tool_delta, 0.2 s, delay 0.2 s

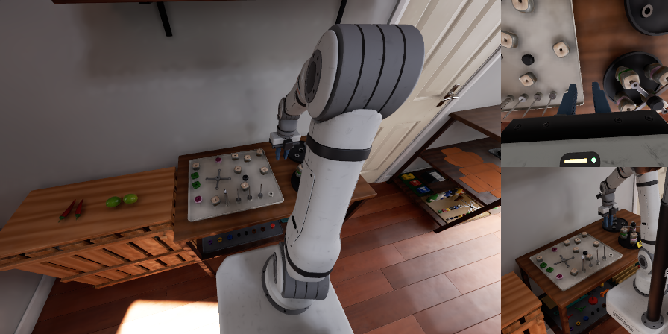R 134 510 520, 1 100 0, 98 0 21, 24. Base. Camera 1527, 0 74 67, 100 0 0

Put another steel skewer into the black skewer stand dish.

R432416501501499500500 B500500500
